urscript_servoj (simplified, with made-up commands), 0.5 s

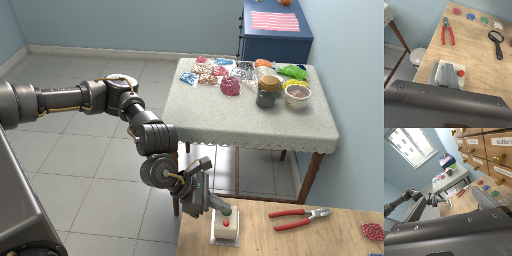R joints 76 120 -58 117 -23 46 -66, 365 -503 409, 72 63 -28, 55 -77 -32, 110. L joints 73 4 -89 109 -53 -59 -54, 500 -128 73, 59 -52 -61, -66 -75 0, 0. Torso joints 733. Camera 139 -445 754, 47 59 -65, 78 -62 0
right: servoj([1.3254, 2.0861, -1.0115, 2.0394, -0.4000, 0.7963, -1.1451])
right: rq_move(0)
left: servoj([1.2685, 0.0767, -1.5602, 1.9017, -0.9274, -1.0254, -0.9462])
left: rq_move(255)
set_torso([0.733])

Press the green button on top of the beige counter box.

left: servoj([1.3273, 0.0520, -1.4908, 1.9637, -1.1659, -0.9992, -0.7228])
